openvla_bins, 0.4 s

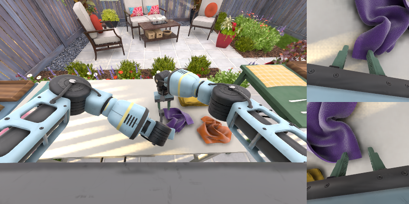R 68 43 668, 8 81 58, -99 12 -3, 48. L 60 157 582, 18 21 96, 96 19 -22, 45. Base. Head 0 52. Camera 1361, 0 -62 -78

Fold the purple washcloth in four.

127 134 136 128 128 128 112 128 133 134 128 128 128 105 128 128 128 128 128
